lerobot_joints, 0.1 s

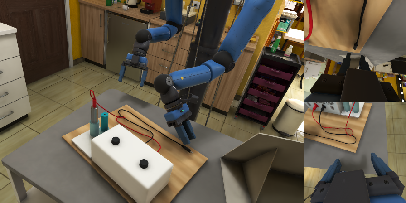R joints 3 -33 128 14 -59 -22, 370 -183 105, 61 18 -78, 28 -96 0, 94. L joints -26 14 74 -43 -99 -78, 507 174 61, 14 68 -72, -98 20 0, 30. Torso joints 806. Base. Camera 1124 272 595, -76 -34 -55, -49 86 15
{"right_j1.pos": 2.7, "right_j2.pos": -32.8, "right_j3.pos": 128.2, "right_j4.pos": 13.9, "right_j5.pos": -58.7, "right_j6.pos": -22.0, "right_grip.pos": 100, "left_j1.pos": -26.1, "left_j2.pos": 14.3, "left_j3.pos": 73.9, "left_j4.pos": -43.1, "left_j5.pos": -99.1, "left_j6.pos": -78.2, "left_grip.pos": 32, "t1.pos": 805.8, "forward.pos": 0.0, "left.pos": 0.0, "turn_left.pos": 0.0}

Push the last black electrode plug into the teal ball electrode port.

{"right_j1.pos": 2.7, "right_j2.pos": -32.8, "right_j3.pos": 128.2, "right_j4.pos": 13.9, "right_j5.pos": -58.7, "right_j6.pos": -22.0, "right_grip.pos": 100, "left_j1.pos": -26.1, "left_j2.pos": 14.3, "left_j3.pos": 73.0, "left_j4.pos": -43.8, "left_j5.pos": -98.6, "left_j6.pos": -78.1, "left_grip.pos": 32, "t1.pos": 805.8, "forward.pos": 0.0, "left.pos": 0.0, "turn_left.pos": 0.0}
